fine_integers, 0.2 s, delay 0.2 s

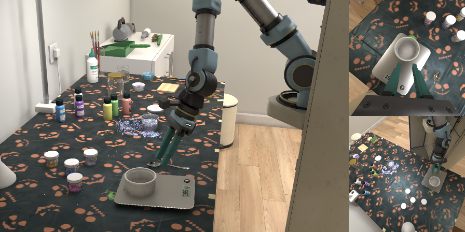R 608 -241 104, 44 -10 -89, -23 -97 -1, 30. Camera 1222 588 663, -57 -73 -38, -80 60 5
60792,-24145,10418,29936,-3470,7100,2974

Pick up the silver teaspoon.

53051,-28652,10020,29273,-7350,5218,2974
